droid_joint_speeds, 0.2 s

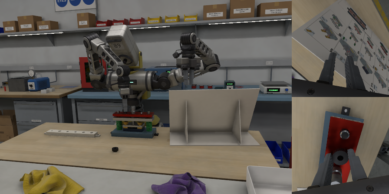R joints 151 -6 -126 109 -25 51 133, 295 43 144, 0 0 -100, -90 -44 0, 29. L joints 163 70 -131 100 -63 115 -112, 333 395 296, 0 0 -100, -66 75 0, 19. Torso joints 393. Base. Camera 1564 522 467, -95 -27 -19, -26 96 -4

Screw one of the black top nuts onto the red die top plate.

[-0.25, 0.17, 0.20, 0.00, -0.42, 0.15, -0.61, 0.60, 0.00, 0.01, 0.00, 0.01, 0.00, -0.01, 0.01, 0.82, 0.004, 0.000, 0.000, 0.00]
